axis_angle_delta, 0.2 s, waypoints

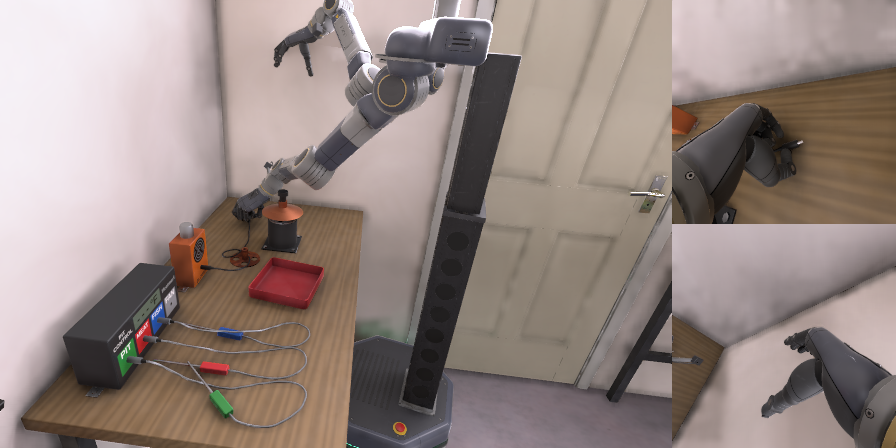R 498 -140 523, 20 -30 -93, 98 12 17, 96, tips 15 -12 123, 21 106 124, 4 106 125, -13 107 122, -28 104 102. L 598 10 10, 15 -16 -98, -75 -66 0, 11, tips 17 -29 106, 17 -65 107, 7 -44 74, -10 -40 66, -22 -39 59. Base. Camera -54 1082 629, 26 -86 -45, -94 -32 7

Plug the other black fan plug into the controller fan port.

right position: 0.0 0.0 0.0; rotation: 0.68 0.72 0.12 0.1
left position: 0.2 -0.3 -1.6; rotation: -0.27 -0.81 0.52 0.1; gripper: 0.8; thumb: 0.1 -0.2 0.0; index: 0.1 0.3 -0.1; middle: 0.0 0.1 -0.1; ring: 0.0 -0.1 -0.1; little: 0.1 0.0 -0.1
base: 0.0 0.0 0.0
